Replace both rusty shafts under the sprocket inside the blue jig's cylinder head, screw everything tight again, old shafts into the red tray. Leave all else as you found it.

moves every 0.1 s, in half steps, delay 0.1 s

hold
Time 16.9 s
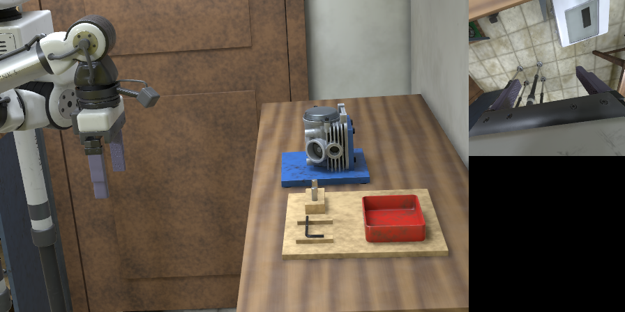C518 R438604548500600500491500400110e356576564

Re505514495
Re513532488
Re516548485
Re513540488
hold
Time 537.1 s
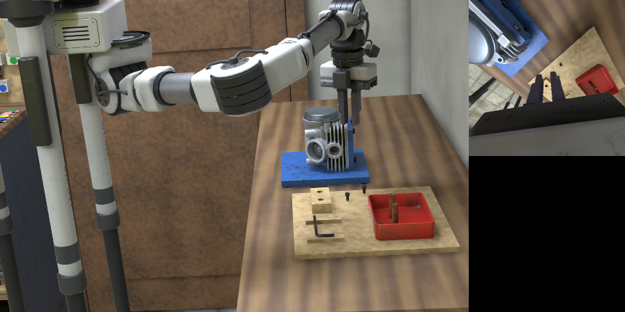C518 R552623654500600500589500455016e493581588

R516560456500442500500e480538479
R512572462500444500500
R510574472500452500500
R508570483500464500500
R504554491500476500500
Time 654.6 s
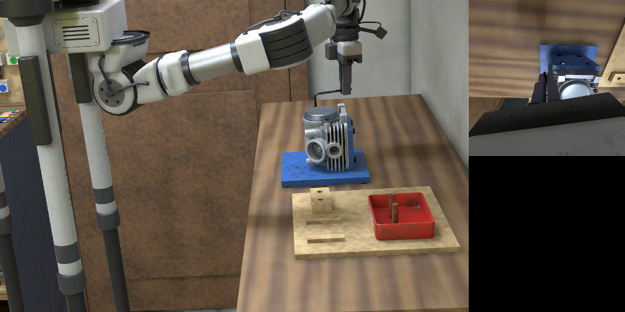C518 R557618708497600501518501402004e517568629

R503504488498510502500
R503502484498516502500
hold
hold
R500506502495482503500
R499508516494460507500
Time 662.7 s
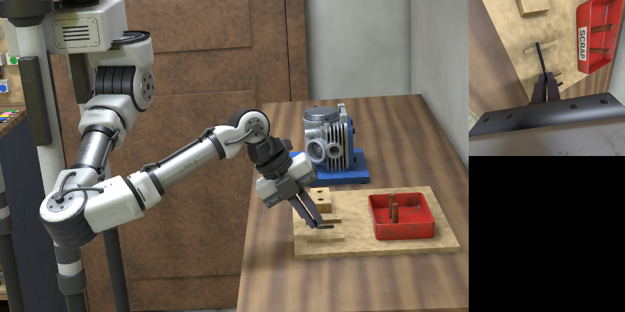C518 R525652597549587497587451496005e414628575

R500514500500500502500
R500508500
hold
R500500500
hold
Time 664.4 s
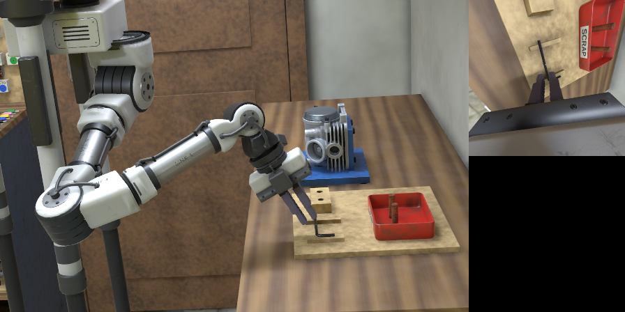C518 R521649597547588496588453496011e413626574

R500500500
R500496498500500500540
R501476496500500500540
R500452492500500500540
R499428487500500500540
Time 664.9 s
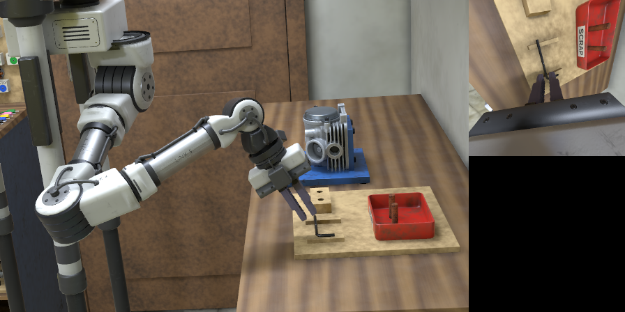C518 R521643596547588495588453496022e414623573

R499410484500498500538
R498400481
R500398482500500500500e517434477
R499402484e514432481
R499410484
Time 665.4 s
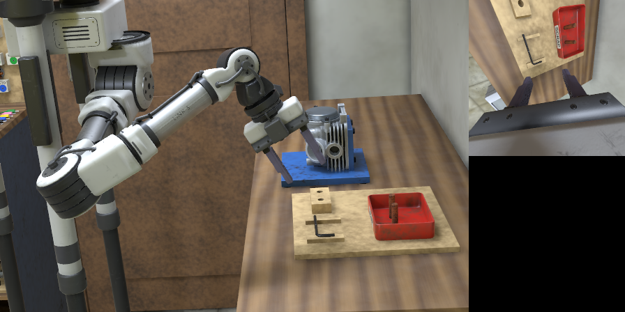C518 R521617592547588496588453496060e418607567

R499432487
R500454492
R501476496
hold
hold
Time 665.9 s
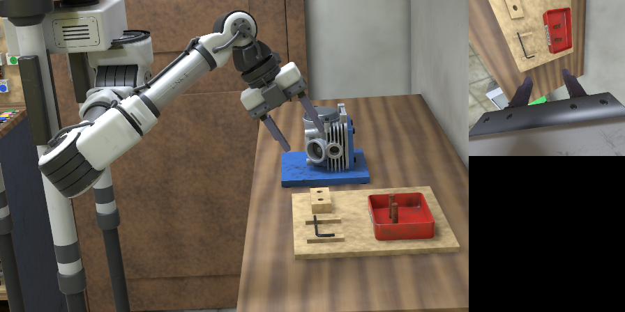C518 R521606590547588496588453496060e421600566

hold
hold
hold
hold
hold
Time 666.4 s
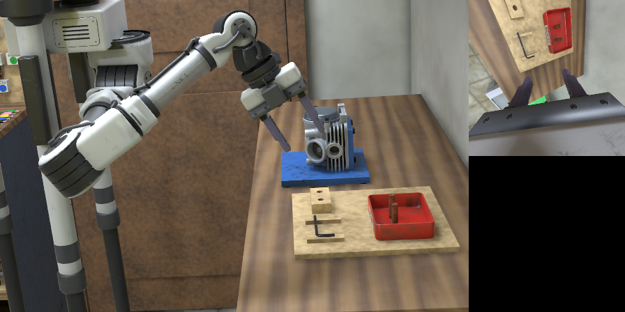C518 R521606590547588496588453496060e421600566

hold
hold
hold
hold
hold
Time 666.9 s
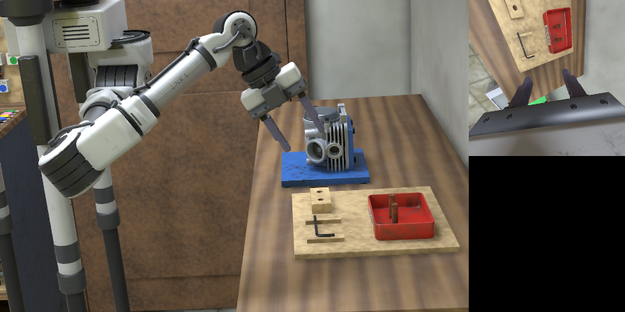C518 R521606590547588496588453496060e421600566

done
